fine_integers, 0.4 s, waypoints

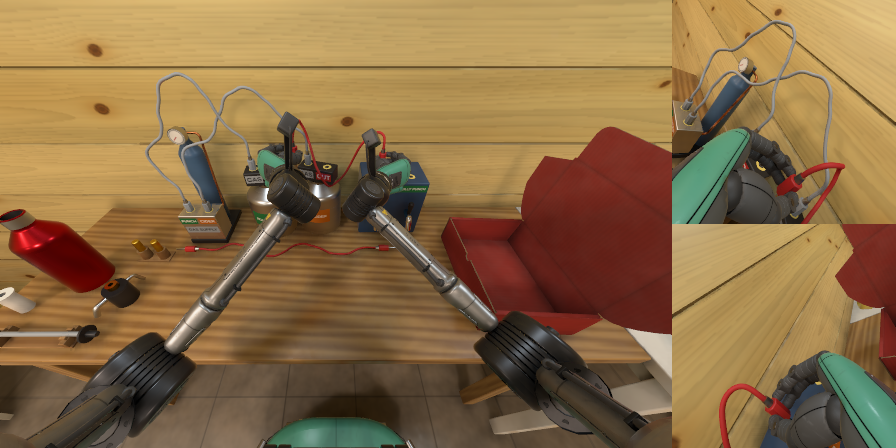R 657 -119 249, 97 16 -21, 16 -99 -1, 13, tips 16 34 124, 23 61 125, 7 61 125, -10 43 56, -22 42 51. L 617 101 285, 92 -31 -22, -32 -95 2, 13, tips 14 -33 124, 24 -61 125, 6 -61 125, -10 -43 56, -22 -42 51. Base. Head 0 38. Camera 130 0 524, 72 0 -69, 0 -100 0
65658,-11897,24950,-23547,-1811,-19094,1263,1552,3358,12400,2345,6145,12523,667,6095,12482,-1024,4267,5562,-2223,4196,5105,61747,10108,28496,22729,-3483,18084,1264,1416,-3328,12391,2362,-6084,12505,591,-6100,12483,-993,-4316,5579,-2172,-4220,5105,0,0,0,6,6637

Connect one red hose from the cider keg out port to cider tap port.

65948,-11643,24259,-23511,-1800,-19101,36,1826,5739,11444,2167,4896,12035,542,5019,11998,-1056,4208,5610,-2163,4151,5112,61698,10075,28556,22708,-3522,18108,0,1672,-5738,11456,2162,-4847,12040,544,-4976,12009,-1024,-4258,5585,-2096,-4140,5093,4,-8,-1,13,6627
